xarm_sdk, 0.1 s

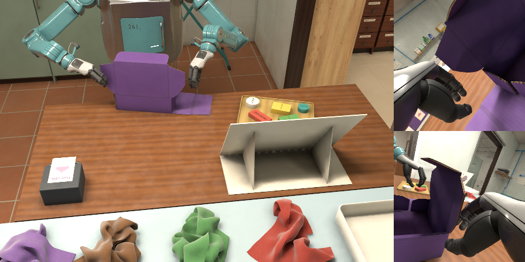R 526 -174 961, 2 59 -81, 76 51 40, 30, tips 16 24 125, 21 69 125, 4 70 125. L 567 195 948, 26 -14 -96, -82 48 -29, 17, tips 15 -31 124, 21 -63 125, 4 -64 125. Base. Camera 1976 26 1866, -77 10 -63, 13 99 0
right.set_servo_cartesian([525.8, -174.0, 960.8, 153.8, -26.1, 136.1])
right.set_gripper_position(267)
right.move_thumb(15.5, 24.2, 124.5)
right.move_index(21.0, 69.2, 125.3)
right.move_middle(3.8, 69.6, 125.4)
left.set_servo_cartesian([567.4, 194.6, 947.6, -162.9, 0.5, -120.3])
left.set_gripper_position(152)
left.move_thumb(15.4, -31.3, 124.3)
left.move_index(21.0, -63.2, 125.4)
left.move_middle(4.3, -63.7, 125.2)
base.move(0.0, 0.0, 0.0)

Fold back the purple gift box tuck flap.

right.set_servo_cartesian([509.8, -170.7, 959.4, 155.0, -18.7, 141.7])
right.move_thumb(15.5, 24.2, 124.4)
right.move_index(21.1, 68.8, 125.3)
right.move_middle(3.8, 68.8, 125.3)
left.set_servo_cartesian([599.0, 202.4, 930.0, -160.4, 1.0, -111.2])
left.set_gripper_position(178)
left.move_thumb(15.4, -29.2, 124.8)
left.move_index(21.0, -64.5, 125.7)
left.move_middle(4.3, -64.3, 125.5)
